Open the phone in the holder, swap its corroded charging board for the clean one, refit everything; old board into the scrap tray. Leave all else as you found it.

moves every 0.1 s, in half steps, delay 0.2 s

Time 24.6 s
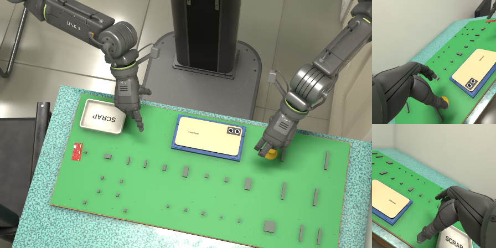C571 R468840375534593489480495402060t513489603i513588604m505536562r491533556l482533550e397803449 L543841355482598512551499586053t513496605i520432606m505429605r492466556l482467550e609793428

L520550490503512507500t500489500i500503500m500505500
L506534498t500495500i500504499m500503499
Lt501480497i499512498m500512497r500500498l500500498
Lt500498500i501500500m500501500r500500499l501500500
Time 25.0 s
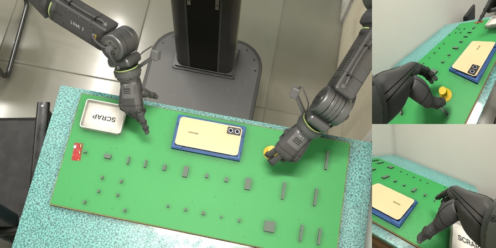C571 R470844375540590485478493403060t513489603i513588604m505536562r491533556l482533550e398805453 L548850353478596517560500580038t513488605i520437605m505437605r492466556l482467550e609793426

Lt500488498i500504499m500504499l500500499
Lt499505501i501494501m500495502r500500501l500500501
hold
L497506503m500496501
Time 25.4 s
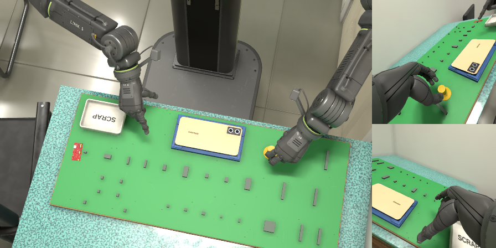C571 R470844375540590485478493403060t513489603i513588604m505536562r491533556l482533550e398805453 L548850353478596517560500580024t513478604i520441604m505441604r492466555l482467549e609793426

L492518507
L490526508
L492528507
L495522504
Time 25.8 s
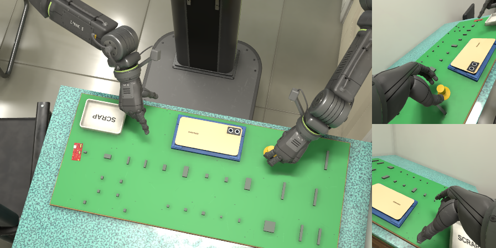C571 R470844375540590485478493403060t513489603i513588604m505536562r491533556l482533550e398805453 L547853353478596517560500580033t512483604i520437605m505437605r492466556l482467550e608794427

hold
hold
L499500503
hold
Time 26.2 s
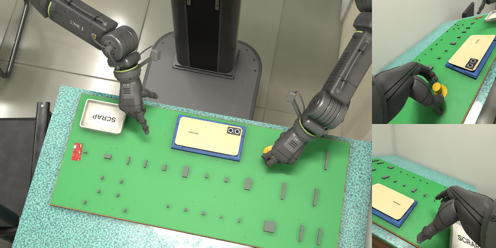C571 R470844375540590485478493403060t513489603i513588604m505536562r491533556l482533550e398805453 L546856354478596517560500580034t512484605i520437605m505437605r492466556l482467550e606796427

hold
Lt500494500i500505500m500505500
hold
Li500506500m500505500
Lt500495500i500506500m500505500
Lt500496500i500505500m500505500
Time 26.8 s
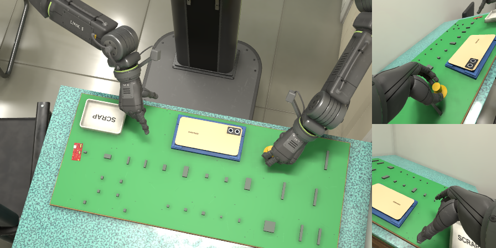C571 R470844375540590485478493403060t513489603i513588604m505536562r491533556l482533550e398805453 L546856354478596517560500580025t512479605i520441605m505441605r492466556l482467550e606796427

Lt500496500i500506500m500505500
Lt500496500i500506500m500505500
Lt501500500i500501500m500505500
Lt500498499i499502499m500501499
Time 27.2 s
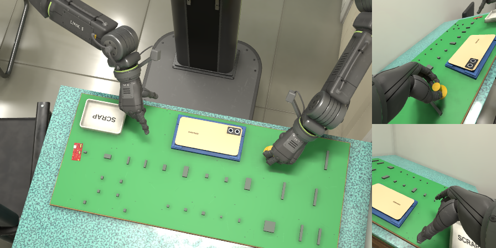C571 R470844375540590485478493403060t513489603i513588604m505536562r491533556l482533550e398805453 L546856354478596517560500580016t512476605i521448606m505447606r492466556l482467550e606796427

Lt501488497i498506498m500504498r500500499l500500499
Lt502479492i498510496m499507496r500500497l500500498
Lt503474490i498513495m499510495l501500498
Lt503476490l501500498
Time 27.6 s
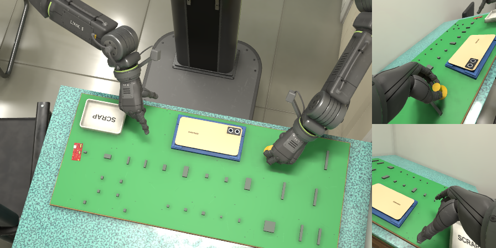C571 R470844375540590485478493403060t513489603i513588604m505536562r491533556l482533550e398805453 L546856354478596517560500580013t512474604i520448606m505448605r492466555l482467549e606796427

Lt503477491m500511495r500500498l501499498
Lr500500498
Lr500500498l500500498
hold
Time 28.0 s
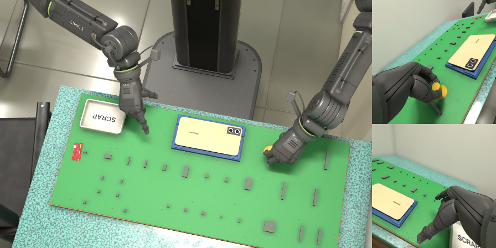C571 R470844375540590485478493403060t513489603i513588604m505536562r491533556l482533550e398805453 L546856354478596517560500580012t512473604i520448605m505449605r492466552l483466547e606796427

Lr500500498l500500498
L499494503
L499474503
L491450504m499510496r500499498l500499498
L464438511
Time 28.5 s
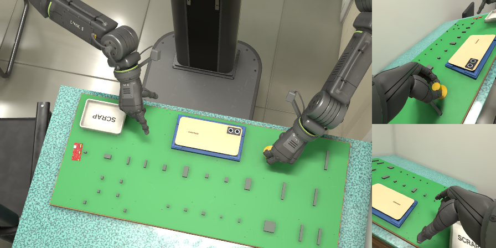C571 R470844375540590485478493403060t513489603i513588604m505536562r491533556l482533550e398805453 L546855354478596517560500580012t512473604i520448605m505449605r492466549l482466545e607795427

L433442521
L404460529
L389478533m500510495r499499499e449554495
L380492534
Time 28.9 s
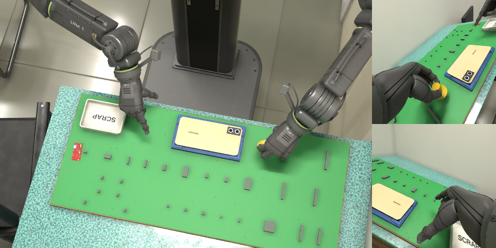C571 R470844375540590485478493403060t513489603i513588604m505536562r491533556l482533550e398805453 L537846356478596517560500580012t512473604i520448605m505449605r492466548l482465543e606795426

L382496533
L392500532
L406502529
L434516523
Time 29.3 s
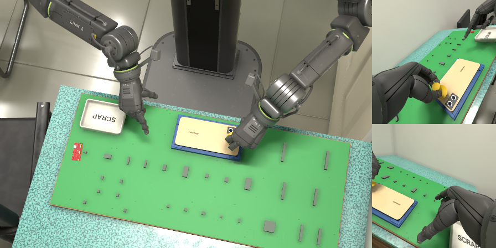C571 R470844375540590485478493403060t513489603i513588604m505536562r491533556l482533550e398805453 L518845361478596517560500580012t512473604i520448605m505449605r491465547l482465543e595806425

L461526515
L484526508
hold
hold
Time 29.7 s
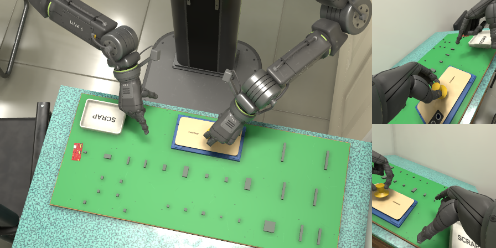C571 R470844375540590485478493403060t513489603i513588604m505536562r491533556l482533550e398805453 L509848364478596517560500580012t512473604i520448605m505449605r491465547l482465543e589811425

hold
hold
R523500493 L499510503497500497500
R548502486e538522471 L500518504493500494500
R579502477498502501500e564534455 L500518504
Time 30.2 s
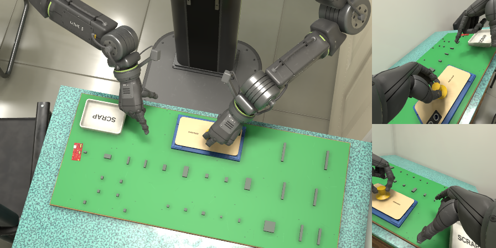C571 R471844375540590485478493403060t513489603i513588604m505536562r491533556l482533550e399806453 L509849364478596516560500580012t512473604i520448605m505449605r491465547l482465543e588811425

R596504471
R602508470
R596514471
R571526480 Lt502478491i497513495r500499500
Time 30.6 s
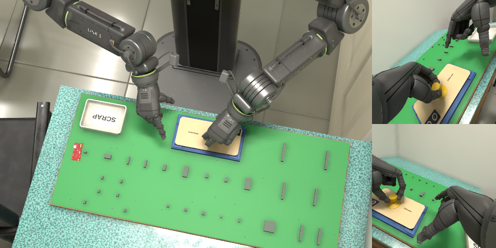C571 R485845370540590484477493403060t513489603i513588604m505536562r491533556l482533550e411812445 L509851364480597514560501580012t512473604i520449605m505449605r491465547l482465543e588811426

R547540489
R522544496
R508536499
R500522500
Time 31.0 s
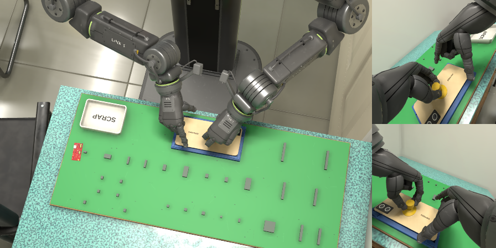C571 R495851367539591484477493403060t513489603i513588604m505536562r491533556l482533550e421815442 L509851364480597514560501580012t512473604i520448605m505449604r491464547l482465543e588812426

hold
hold
hold
hold
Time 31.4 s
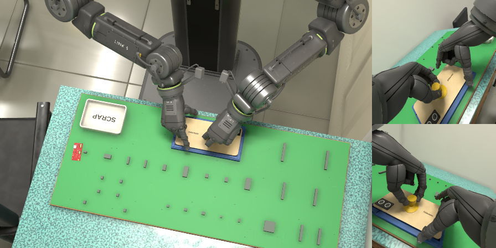C571 R495854367540590484477493403060t513489603i513588604m505536562r491533556l482533550e422816443 L509851364480597514560501580012t512473604i520448605m505449604r491464547l482465543e588811426

R509512501e506500493
R517526500502498499500
R517534500
R511532500
hold
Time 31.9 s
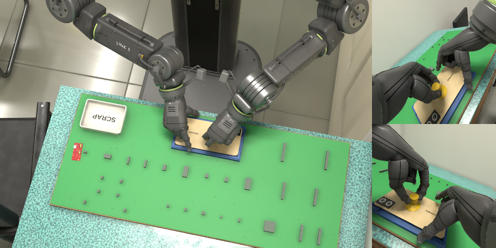C571 R497857367540590485478493403060t513489603i513588604m505536562r491533556l482533550e423816442 L509851364480597514560501580012t512473604i520448605m505449604r491464547l482465543e588812426

R501510502
Lt501478491m500509496
hold
Ri499500500
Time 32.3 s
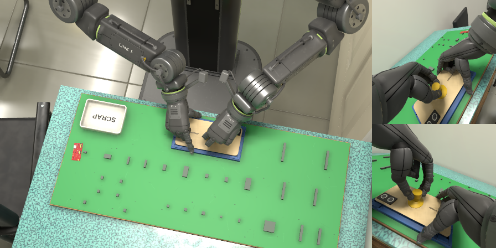C571 R498859367540590485478493403061t513489603i513589604m505536562r491533556l482533550e424816442 L509851365480597514560501580012t512473604i520448605m505449605r491464547l482465543e588811426

hold
Rt500519504i500482504m500500499r500501499l501500499
Rt501539503i501462503m500500497r500500498l501500498
Rt502554497i503446496r500500497
Rt502553496i502448495m500500497l501500498
Rt502556495i502446493m500500497r500500498l500500498
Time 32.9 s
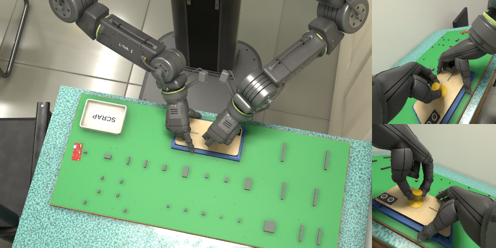C571 R498859367540590484478493403056t513492604i514585605m505536560r492534554l482533549e424817442 L509851365480597514560501580012t512473604i520448605m505448605r491464547l482465543e588812426

Rr500500498l500500498
Ri504445493m500500497r500500498l500500498
hold
Rm500500497r500500498l500501498
hold
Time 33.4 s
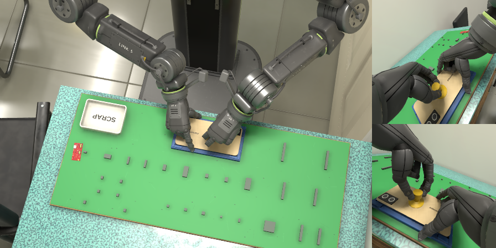C571 R498859367540590485479493402055t512493604i511586604m505536556r492533551l482533546e424816442 L509851365480597514560501580012t512473604i520448605m505448605r491464547l482465543e588812426

hold
Rm500501499r500501498l500501498
L500502500
R497508499 L500500500
hold
Rm500501499r500501499 L500498500
R497510499 L500496500
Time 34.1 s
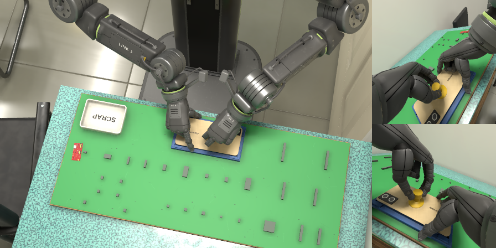C571 R498859367540590485479493403056t512493604i512586605m505537553r492534548l482535543e424816442 L509851365480597514560501580012t512473604i520448605m505448605r491464547l482465543e587812426

hold
L499494498
Rt501554495r500501500
hold
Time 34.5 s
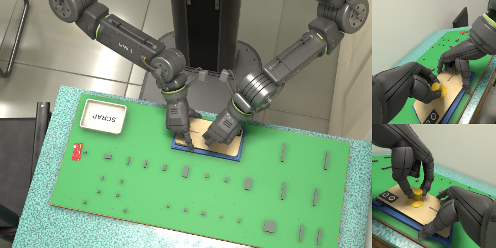C571 R498859368540590485479493403056t513493604i512586605m505538552r492535547l482535543e424816442 L509851365481597514560501580012t511473604i520448605m505448605r491464547l482465543e588812426

hold
R499508498t500541500i503457499
R499506498t500514503i501485503
R499504498t500499500i500501500
R499502498
Rt500501500i499503499
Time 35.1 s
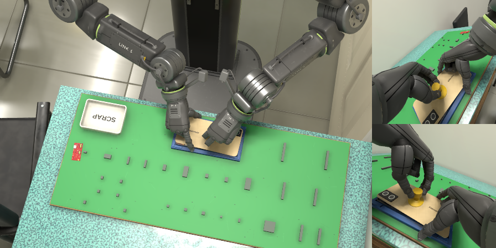C571 R498859367540590485478493403058t513492604i513585605m505538552r492536547l482535543e424817442 L509850365481597514560500580012t511473604i520448605m505448605r491464547l482465543e588811426

Rt500501500i499502499
Ri499502499
Rt500502501i499503499
Rt500503501
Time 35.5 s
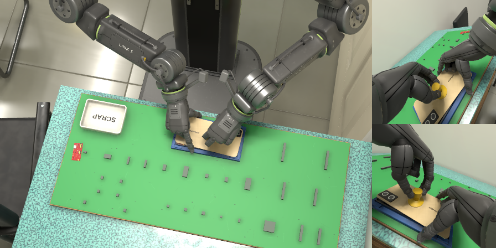C571 R498859367540590485478493403061t513489603i513588604m505538552r492536547l482535543e424817442 L509850364481597514560500580012t511473604i520448605m505448605r491464547l482465543e588811426

Lt504478491m499511495
Rt500504501i499502499
hold
hold
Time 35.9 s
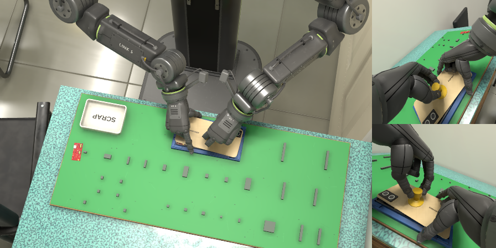C571 R498859367540590485478493403062t513489603i513591603m505538552r492536547l482535543e424817442 L509850364481597514560500580012t511473604i520448605m505448605r491464547l482465543e588811426

Rt499505501i499500500
hold
Rt500506501
Rt500507502
R493482505t500508502i500499501
R484460508t500508502
R472440511501500502500t500508502
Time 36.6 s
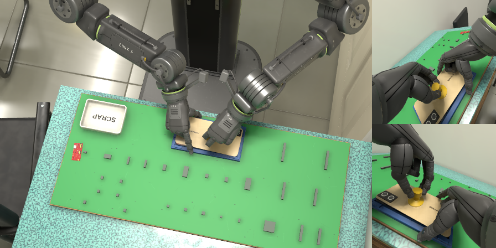C571 R498859367540590485478493403062t513491603i512592603m505538552r492536547l482535543e424817442 L509850364481597514560500580012t511473604i519448605m504448605r491464547l482465543e588811426

R464434511505500507500t499504501r500499500e462482489 L501498502
R460444508508500516500t500495499m500499504r500500503l500499503e470480477 L506482498
R465458504514502527500t500492498i501500500m500498506r500499503e486480463 L514460493498498501500
R473474502515500529500i501499500m500499507r500498504l501498505 L528456483498494501500
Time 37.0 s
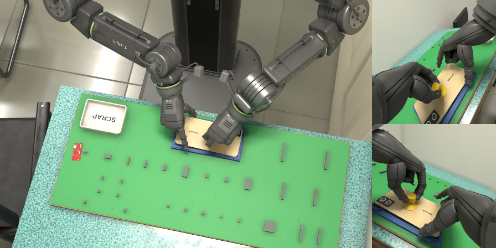C571 R494852368539591485478494403053t513498605i512590603m505538552r492536547l482535543e420815442 L509850364480597514560500580012t511473604i519448605m504448605r491464547l482465543e588811426

R484482502514500527500t500496499m500500506r500499505 L540470476500492500500
R510478503511496517500m500500504l500500502e483442408 L550486468500490500500
R499486503511498517500t500499500l500500501e454374349 L554494467500490500500
R478496500508502516500i500500501m500500501r500500502l500500502e447360353 L569498455500486500500
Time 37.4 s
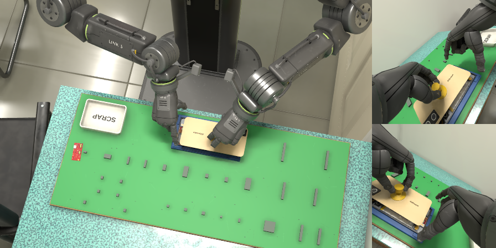C571 R488846369524597494478499402060t513490603i513589603m505537560r492534553l482533548e418811434 L514845361480597513557501582012t511473604i519448605m504448605r491464547l482465543e592808424

R463504497e463400411 L585500443500484500500
L599498433499482498500
L605496433497480499500
L607496432497480499500
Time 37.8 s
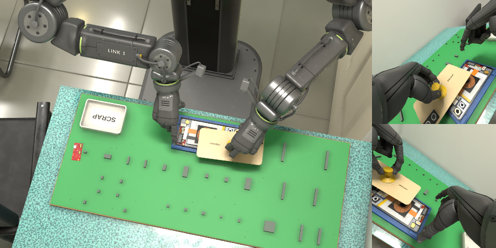C571 R486845369516599497478501402061t513490603i513589604m505537562r492534555l482533550e411793415 L526844352479597512550501586012t511473604i519448605m504448605r491464547l482465543e598804424

L607498432500480500500
L606498428500480500500
L604498429500480500500
R499500503 L592506438497480499500
